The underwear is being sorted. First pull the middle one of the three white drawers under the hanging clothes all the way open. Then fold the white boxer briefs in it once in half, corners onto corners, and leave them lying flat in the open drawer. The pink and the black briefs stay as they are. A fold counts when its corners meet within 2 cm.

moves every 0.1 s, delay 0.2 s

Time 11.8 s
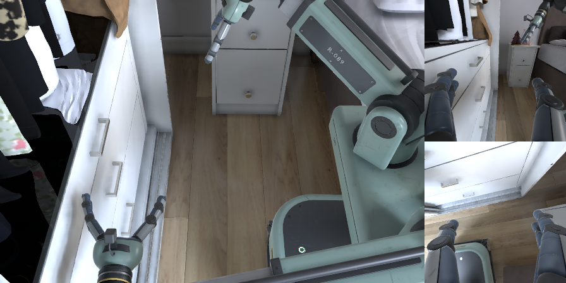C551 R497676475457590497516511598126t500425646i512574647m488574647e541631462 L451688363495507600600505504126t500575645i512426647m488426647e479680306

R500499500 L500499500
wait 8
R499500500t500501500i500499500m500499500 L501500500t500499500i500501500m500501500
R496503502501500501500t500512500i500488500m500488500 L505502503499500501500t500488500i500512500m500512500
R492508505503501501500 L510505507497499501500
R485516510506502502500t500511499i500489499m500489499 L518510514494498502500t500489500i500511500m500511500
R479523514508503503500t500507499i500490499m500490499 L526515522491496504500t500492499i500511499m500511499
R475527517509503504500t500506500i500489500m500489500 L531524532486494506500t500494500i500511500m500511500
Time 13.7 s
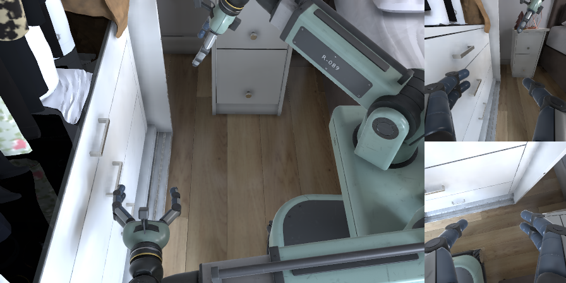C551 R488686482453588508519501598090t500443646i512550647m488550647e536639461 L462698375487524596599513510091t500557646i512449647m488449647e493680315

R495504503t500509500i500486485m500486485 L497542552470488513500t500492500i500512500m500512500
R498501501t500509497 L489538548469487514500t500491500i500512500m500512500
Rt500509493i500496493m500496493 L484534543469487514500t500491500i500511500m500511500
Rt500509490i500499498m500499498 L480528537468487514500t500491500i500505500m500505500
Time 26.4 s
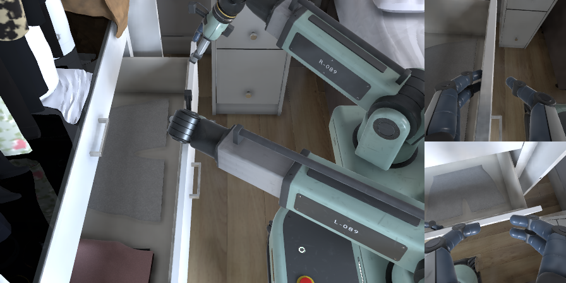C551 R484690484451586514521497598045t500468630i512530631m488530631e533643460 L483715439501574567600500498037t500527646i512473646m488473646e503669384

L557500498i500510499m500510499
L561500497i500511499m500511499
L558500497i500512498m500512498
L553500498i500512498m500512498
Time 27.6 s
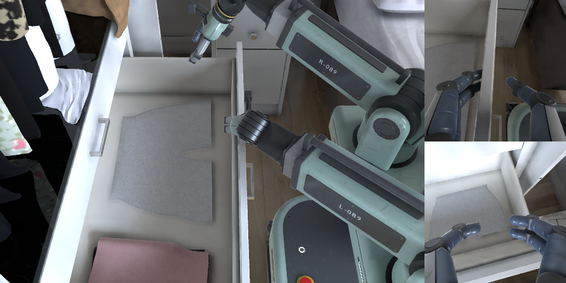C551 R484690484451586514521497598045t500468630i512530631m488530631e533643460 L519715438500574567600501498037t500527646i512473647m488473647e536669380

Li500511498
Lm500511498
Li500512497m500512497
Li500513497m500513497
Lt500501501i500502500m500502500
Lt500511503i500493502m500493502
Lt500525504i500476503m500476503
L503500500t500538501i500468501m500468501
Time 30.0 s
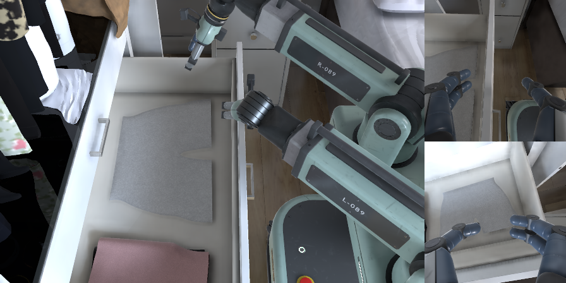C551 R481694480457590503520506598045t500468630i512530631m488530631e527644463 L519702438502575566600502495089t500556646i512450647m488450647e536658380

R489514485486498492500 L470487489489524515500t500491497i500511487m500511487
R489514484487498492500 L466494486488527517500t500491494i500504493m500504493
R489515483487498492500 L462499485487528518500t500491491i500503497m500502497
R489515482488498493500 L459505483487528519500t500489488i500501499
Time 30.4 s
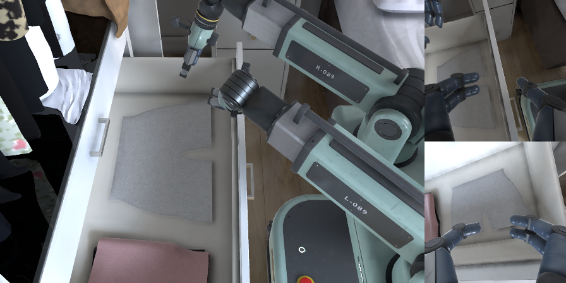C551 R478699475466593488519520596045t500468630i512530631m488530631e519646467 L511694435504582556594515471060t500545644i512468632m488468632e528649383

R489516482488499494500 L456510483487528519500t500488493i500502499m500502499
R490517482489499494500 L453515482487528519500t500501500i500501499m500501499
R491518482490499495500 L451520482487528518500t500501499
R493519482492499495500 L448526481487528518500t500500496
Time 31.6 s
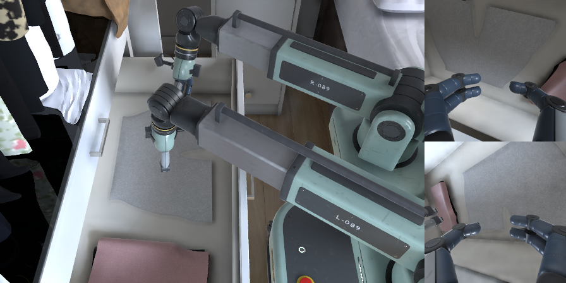C551 R472719457482591462521541589045t500468630i512530631m488530631e504663467 L461720416483597519513521403044t500531629i512470630m488470630e494660391

R500518488 L452545493493514511500
R500516489 L459541496496509507500
R500515490 L466537499498505504500
R499511492 L472531500
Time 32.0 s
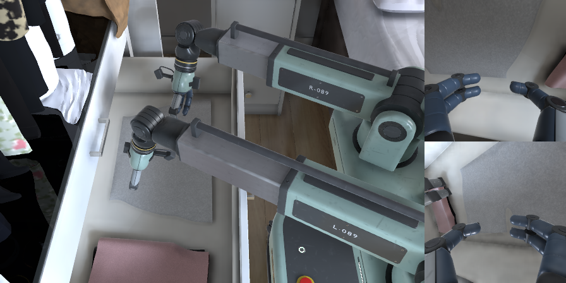C551 R471725453482590461521542588045t500468630i512530631m488530631e504669464 L445733413473595514492512401045t500531629i512469631m488470631e483673392

R500509493 L478525500
R500507495 L484518500
R500505496 L490512500
L494506500
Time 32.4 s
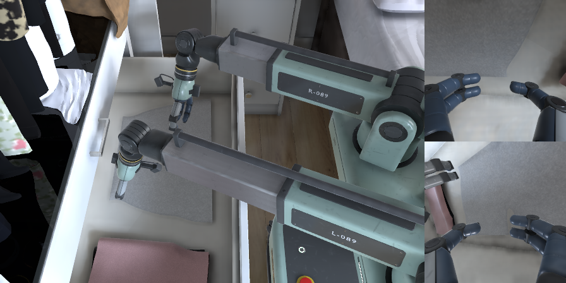C551 R471730450482590461521542588045t500468630i512530631m488530631e504673462 L434746413471595513487510401045t500531629i512469631m488470631e474683392

hold
R500500499
hold
hold
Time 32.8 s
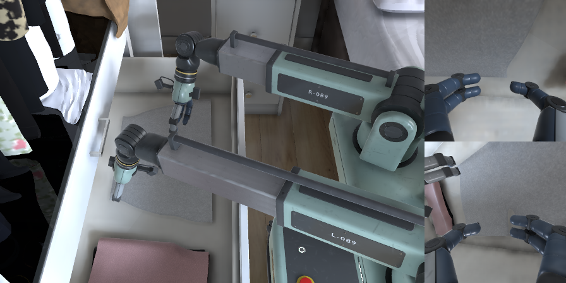C551 R471731449482590461521542588045t500468630i512530631m488530631e504674461 L432748413470595513487510401045t500531629i512469631m488470631e472686393

L500503500
L501509499
L501517497
L501522496
L500523497
L500521498
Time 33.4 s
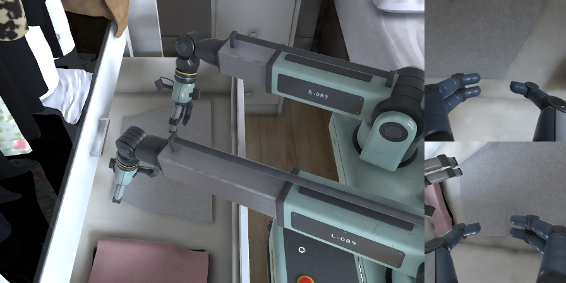C551 R471732449482590461521542588045t500468630i512530631m488530631e504674461 L432751413470595513487510401045t500531629i512469631m488470631e472688392

L501516498
L500510499
L500505499
hold
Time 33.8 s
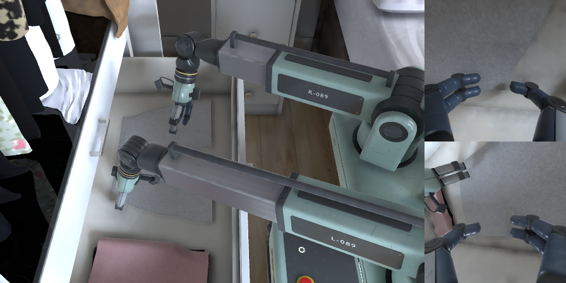C551 R471732449482590461521542588045t500468630i512530631m488530631e504674461 L432758412470595513487510401045t500531629i512469631m488470631e472695392

hold
hold
hold
L500501500
L500502500
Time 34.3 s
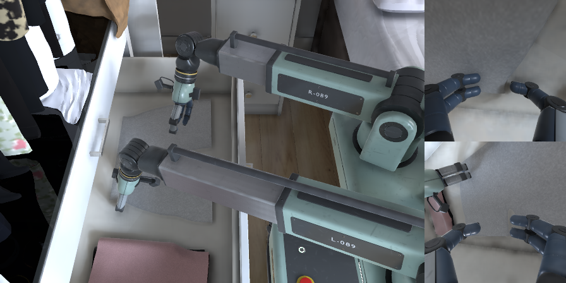C551 R471731449482590461521542588045t500468630i512530631m488530631e504674461 L432759412470595513487510401045t500531629i512469631m488470631e472696392

L500503500
L500503500
L500504500
L500504500
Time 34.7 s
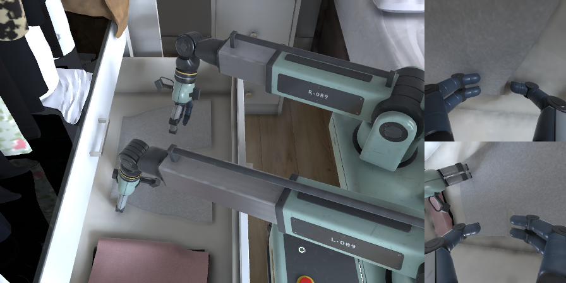C551 R471731449482590461521542588045t500468630i512530631m488530631e504674461 L432760412470595513487510401045t500531629i512469631m488470631e472697392

L500504500
L500505500
Lt500500501
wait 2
L501504500t500488501i500511501m500512500
R500499500 L501503500
Li500512501m500511500
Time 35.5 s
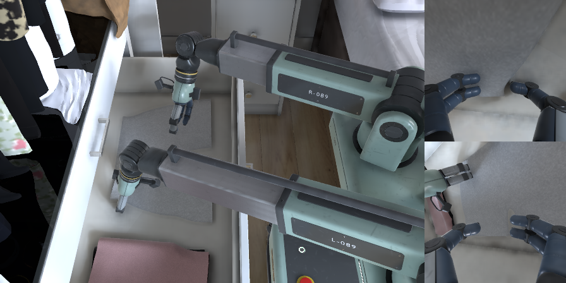C551 R471731449482590461521542588045t500468630i512530631m488530631e504674461 L432761412470595513487510401045t500531629i512469630m488470631e472697392

L500503499t500501499i500500501m500500499
Lt500499498i500501499m500501498
L500502499t500496497i500503499m500504497
hold
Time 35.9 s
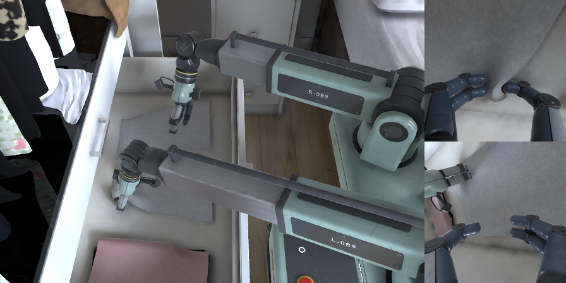C551 R471731449482590461521542588045t500468630i512530631m488530631e504674461 L433761412470595513487510401023t500521629i512479629m488481631e472697392

Lt500495498i500505500m500505499
Lt500496499i500504500m500504499
Li500504501m500503500
Lt500497500m500503500
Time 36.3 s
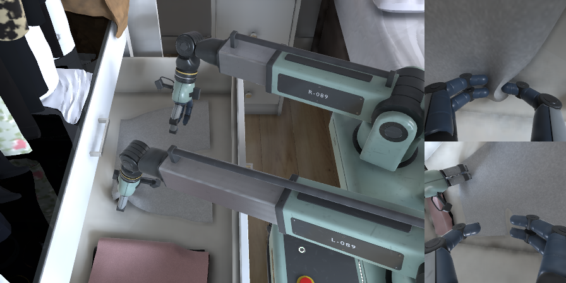C551 R471731449482590461521542588045t500468630i512530631m488530631e504674461 L433761412471595513487510401018t500518627i512481628m488483628e472698392

hold
Lt500499501m500501501
Lt500500502i500501502
Lt500501502i500500502m500500501
L499501499m500500501
Lt500499500i500502501m500502500
L499502499t500496498i500504500m500504499
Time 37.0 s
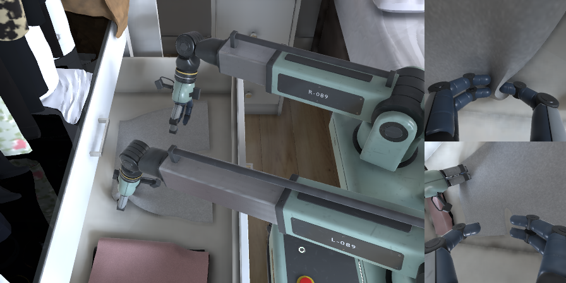C551 R471731449482590461521542588045t500468630i512530631m488530631e504674461 L433761412470595513487510401011t500514628i512485628m488487629e472698392

Lt500494498i500505500m500505499
Lt500495498m500505499
L500502499t500496499i500504500m500504499
L500503499t500496499m500504499
Li500503500
Lt500496498i500504500m500505498
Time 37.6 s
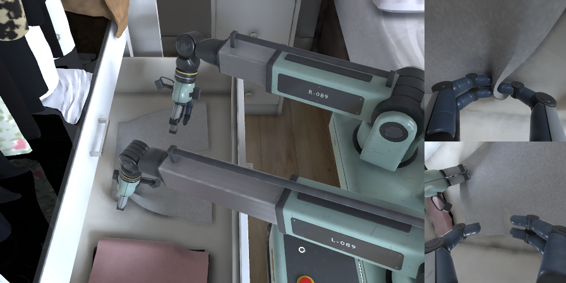C551 R471731449482590461521542588045t500468630i512530631m488530631e504674461 L432761412470595513487510401004t500510627i512489627m488490629e472698392

Lt500496498
hold
Lt500495498
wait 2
R501500495501500500500 L500500499t500496498m500505498
R504502489502499499500 L500498499501500500500i500503501
R507504479504498498500 L500495499503499499500t500497499m500504499
R511506469506498497500 L500491499507499497500
R515508458508497496500 L500489499513499495500
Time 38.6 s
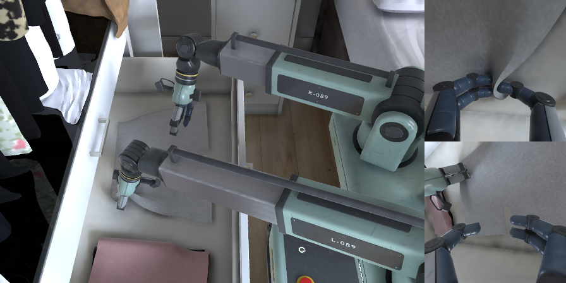C551 R472732447483591462521541589045t500468630i512530631m488530631e504674459 L433761412471595514487511401003t500510628i512489628m488490630e472697392

R518510449509497495500 L501489499519499494500t500497499i500502500
R520511444510496494500 L501491499523498493500t500499500i500501500m500502500
R521512441511496494500 L501492499525498492500m500502499
R521512440511496494500 L501493500526498491500
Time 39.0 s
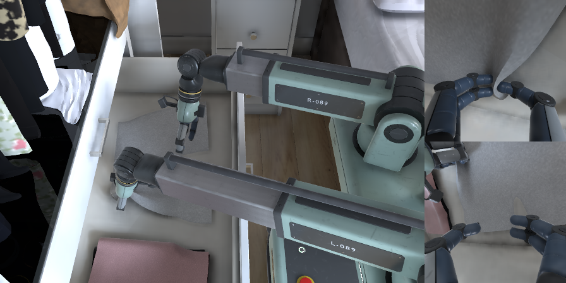C551 R476734436487594469520533592045t500468630i512530631m488530631e507674446 L433758412474594524489522403004t500511628i512489630m488490630e470696386

R521512441511496495500 L502493500526498491500t500498499i500502499m500503499
R518513443511496495500 L502494499524498491500
R516515446512497496500 L501494499522498492500
R511517450513497496500 L501496500518498494500
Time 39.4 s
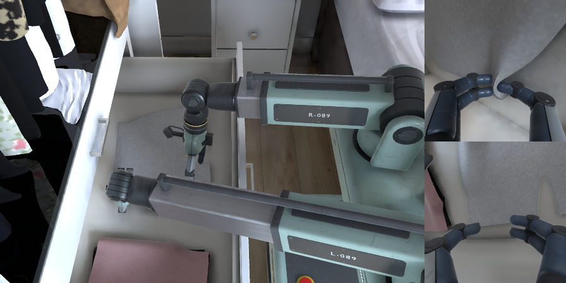C551 R484739415495598482517519597045t500468630i512530631m488530631e511676425 L434756413482584552496552415004t500511629i512489630m488490631e467698374

R507517455513498497500 L500496500514499496500
R503516462512499498500
R501515469510500499500 L500498499
R500511477508500500500
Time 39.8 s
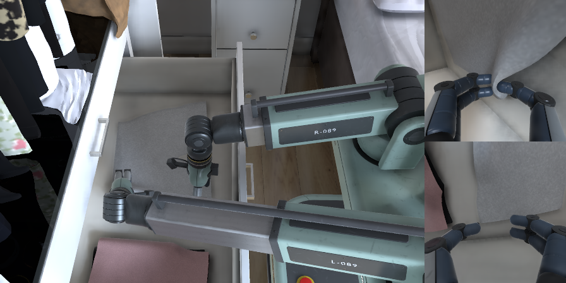C551 R488744402499600495514505599045t500468630i512530631m488530631e513679406 L434755413486574566500567426004t500511629i512489630m488490631e466703365

R500508484505500500500
R500504491503500500500
hold
R500500498
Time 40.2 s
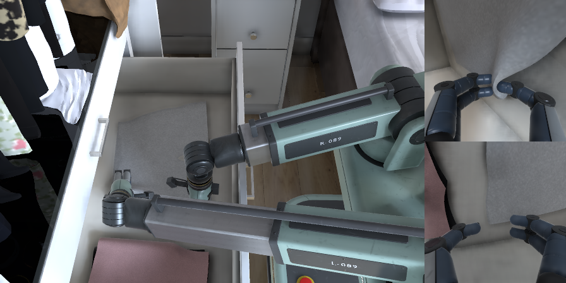C551 R488749393500600505514495599045t500468630i512530631m488530631e513682394 L434754413486571569501569428004t500511629i512489630m488490631e465704364

hold
hold
hold
hold
hold
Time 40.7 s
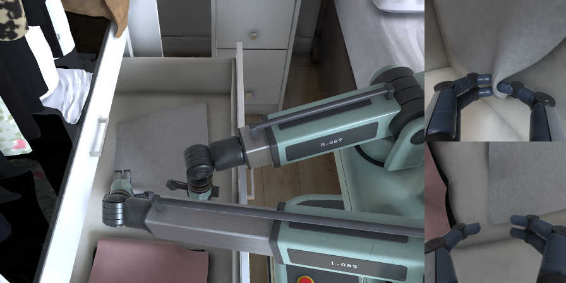C551 R488749392500600506514494599045t500468630i512530631m488530631e513683393 L434754413486572569501569428004t500511629i512489630m488490631e465704364

L501500501500500499500
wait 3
L500499500
R500500500
R499504501
R498509502
R497517503
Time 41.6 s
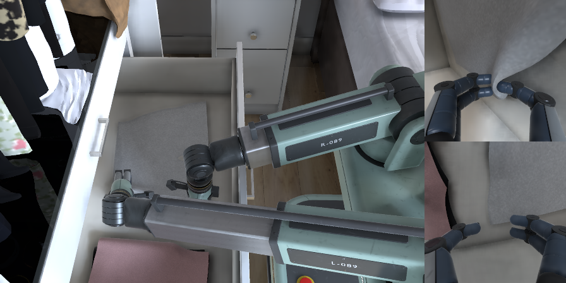C551 R488749392500600506514494599045t500468630i512530631m488530631e513683393 L434754413487572569502569428004t500511629i512489630m488490631e465704364

R496523504
R496525503
R497523502
R499517501
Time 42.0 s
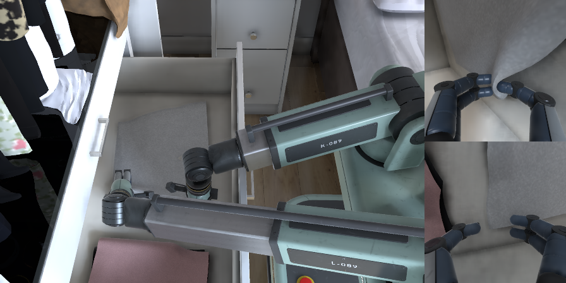C551 R488754393500600506514494599045t500468630i512530631m488530631e512687393 L434754413487572569501569428004t500511629i512489630m488490631e465704364

R500511500
R500506500
hold
hold
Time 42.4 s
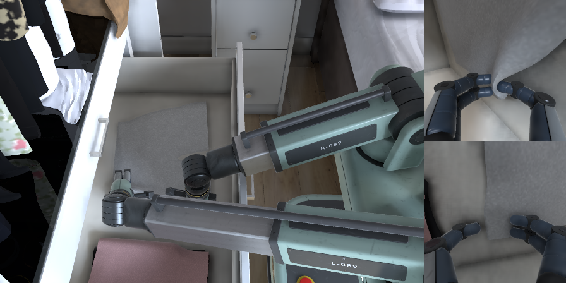C551 R487760393500600506514494599045t500468630i512530631m488530631e511692394 L434754413487572569501569428004t500511629i512489630m488490631e465704364

hold
hold
R500500500
R500501500
hold
R500502500
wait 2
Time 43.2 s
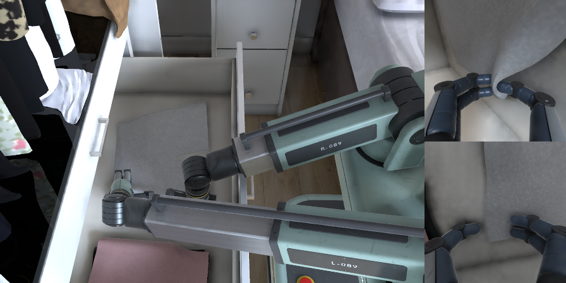C551 R487761393500600506514494599045t500469629i512530631m488531630e511693394 L434754413487572569501569428004t500511629i512489630m488490631e465704364

hold
Rt500512500i500488500m500488500
hold
Ri500489500m500489500
Rt500500499i500500499m500501500
Rt500502498i500499498m500499499
Rt500505497i500496498m500497498
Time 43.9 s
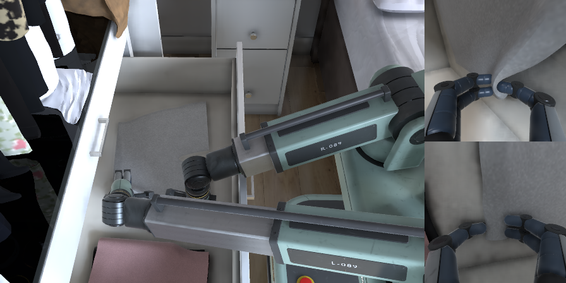C551 R487761393500600506514494599025t500478629i512521630m488521630e511693394 L434754413487572569501569428004t500511629i512489630m488490631e465704364

hold
Rt500506498i500495499m500495499
Rt500505499i500496500m500495500
hold
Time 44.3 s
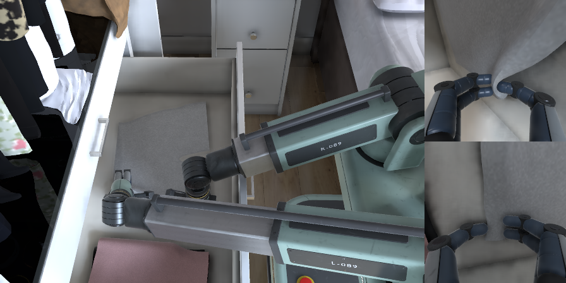C551 R487762393500600506514494599021t500481627i512518629m488519628e510693394 L434754413487572569501569428004t500511629i512489630m488490631e465704364

Rt500504499i500497500m500496500
Rt500503500
Rt500501501m500499501
Ri500500501
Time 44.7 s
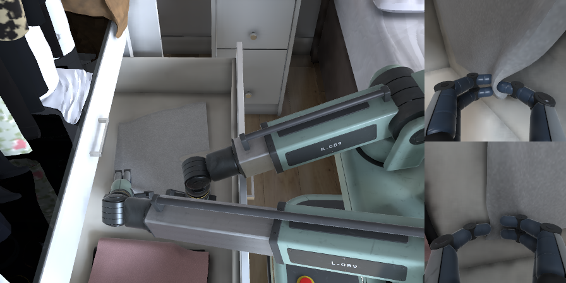C551 R487762393500600506514494599012t500485627i512514629m488515628e511693394 L434754413487572569501569428004t500511629i512489630m488490631e465704364

hold
Rt500500501m500500502
Ri500500501
Rt500502500i500499501m500499501
R500501500t500505497i500497499m500496499
R500502500t500507496i500495498m500495498
Ri500495498m500495499
Rt500505498
Ri500497500m500496500
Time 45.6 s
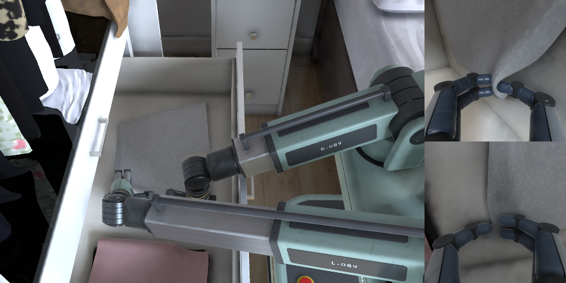C551 R487762393500600506514494599007t500488627i512512629m488513628e510693394 L434754413487572569501569428004t500511629i512489630m488490631e465704364

Rt500503500m500496500
Ri500498500
R500502500t500504499i500497500m500496500
Rm500496500
R500501500t500504499i500497500
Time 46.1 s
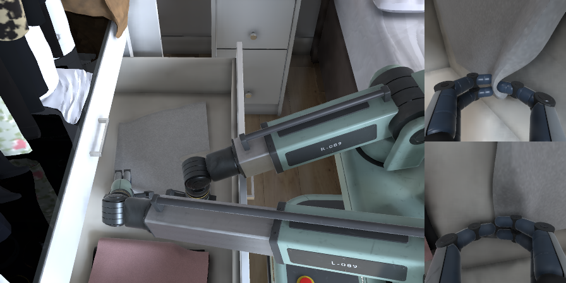C551 R487762393500600506514494599000t500492627i512507628m488509628e510693394 L434754413487572569501569428004t500511629i512489630m488490631e465704364

Rt500504498m500496500
Rt500504498i500497499
Rt500504498m500497500
Rt500503499i500498500m500497500
hold
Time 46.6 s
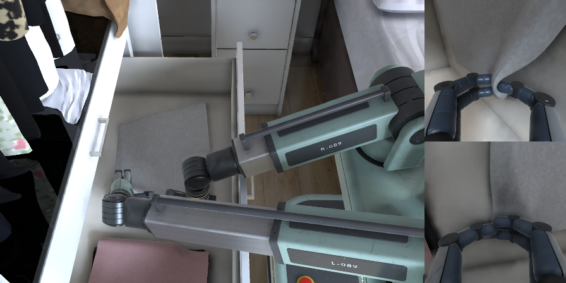C551 R487762394500600506514494599000t500495626i512505628m488506627e510693394 L434754413487572569501569428004t500511629i512489630m488490631e465704364

Ri500497500
Rt500503499m500497500
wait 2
R500499500t500503499i500497499
R500497500m500498500
R500495499
R500489499i500498499m500498500
R500484499m500498500
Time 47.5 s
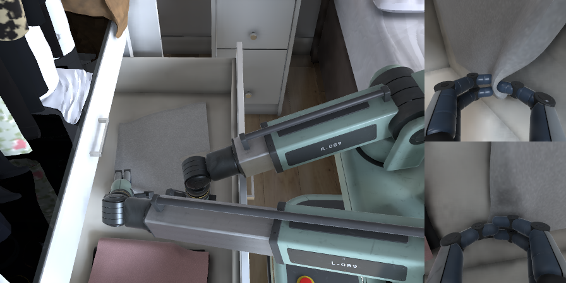C551 R487762394500600506514494599000t500496627i512504629m488503628e510693394 L434754413487572569501569428004t500511629i512489630m488490631e465704364

R500482500t500502499i500498499
R500485500
hold
hold
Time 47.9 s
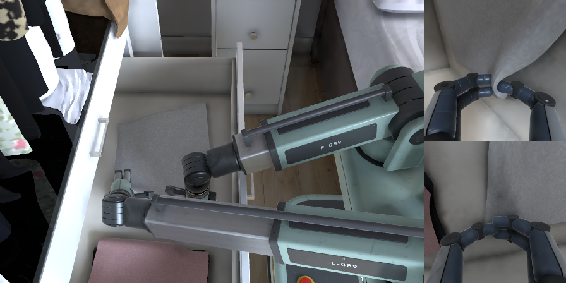C551 R487757393499600506514494599000t500496627i512504629m488503629e511690394 L434754413487572569501569428004t500511629i512489630m488490631e465704364

hold
R499498500501501500500
R498497500501501501500t500498500i500502500m500502500
R497496500502501501500t500487503i500513502m500514502
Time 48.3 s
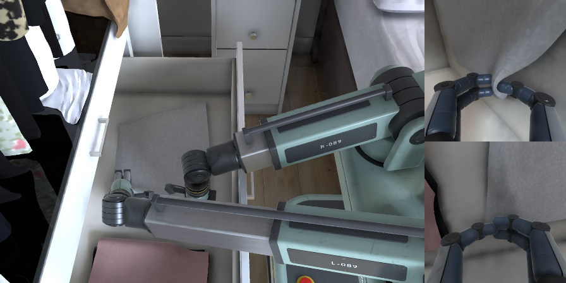C551 R487756393500600506514494599000t500496627i512504629m488503629e511688394 L434754413487572569501569428004t500511629i512489630m488490631e465704364

Rt500476503i500520502m500520502
Rt500475502i500523502m500524502
R499498501i500518500m500518500
hold
